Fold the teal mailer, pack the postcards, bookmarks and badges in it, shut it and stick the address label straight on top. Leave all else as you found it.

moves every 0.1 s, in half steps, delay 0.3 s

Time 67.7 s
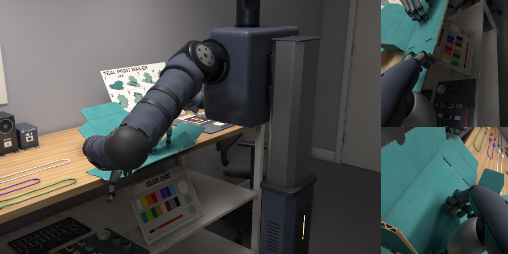C515 R470628644489599508439499421071t515504625i521590626m504589625r488590621l473591608e565593667 L446634557502599513483513402096t514536606i521370607m504369608r487369604l469375583e466565461

Rt504502500 L592528522525450503500
L593528548527444507500
L568522570525444509500
L535512580519450508500
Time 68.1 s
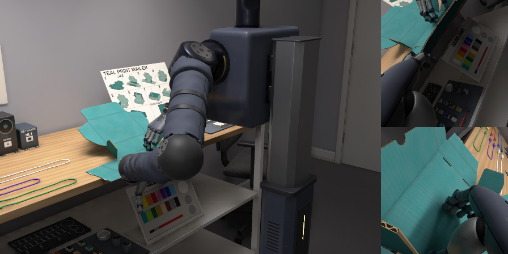C515 R470628644489599507439499421071t515503624i521590625m504589625r488590621l473591608e565593667 L463638555496596529513529405096t514536606i521370607m504369608r487369604l469375583e494567454

Ri502488501 L498504573511466505500
L471498558502482500500e568550600
Ri502487501 L459496544496496497500e527548581
Rt505502501 L456492534489506493500e493550557
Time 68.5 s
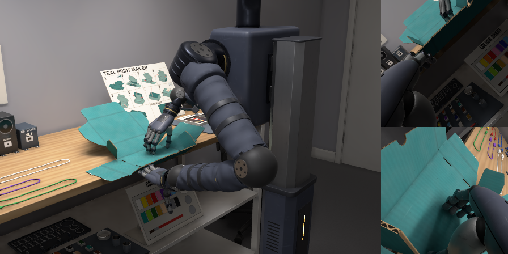C515 R470628644489599508439499421071t515504624i520590625m504589625r488590621l473591608e565593667 L475641569478589539545545423096t515536606i521370607m504369608r487369604l469375583e535579469

Ri502486501 L448486521481528490500m500500499e413556501
L439480510472550488500e333558459
L432476505468564488500e282544452
Ri503485500 L432474507466570490500m500498499e264524473
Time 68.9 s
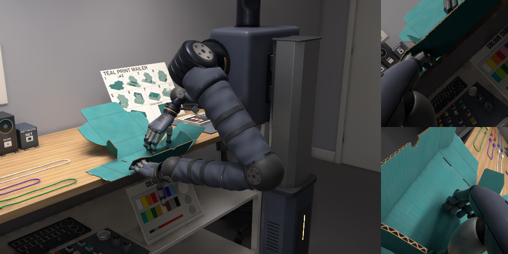C515 R470628644488599508439499421071t515504624i521590625m504589625r488590621l473591608e565593667 L467640577480591535546541421096t515536606i521370607m504370609r487369604l469375583e543589487

L435472515467572492500e266502503
L441470524469572492500e285490536
L453466539471570492500e314488573
Rt505504500 L469464555473568491500m499498499e348490603
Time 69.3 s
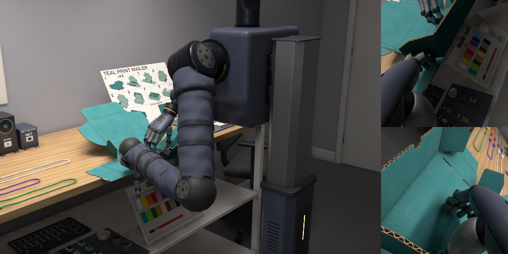C515 R470628644488599508439499421071t515503624i521589625m504589625r488590621l473591608e565593667 L454635578499598518506518402096t515536606i521371607m504371608r487369604l469375583e503598480

L491474566479560491500e392496615
L509488569487548490500i500497498m500500501
Ri501487501 L527504553491530489500i500496497m500501501
Rt504505501 L534512532493516491500
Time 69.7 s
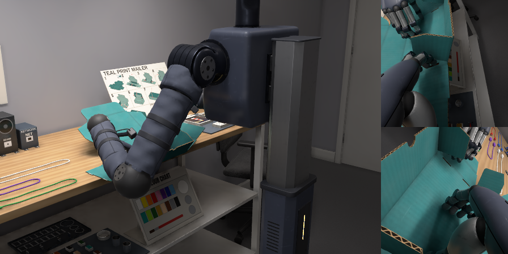C515 R470628644489599508439499421071t516503624i522589625m504589625r488590621l473591608e565593667 L446629585507600496458499409096t515536606i521373609m504369608r487369604l469375583e464597494

L532514514i502497498m500501500
L521510503500502498500
L510506499
Rt504504500
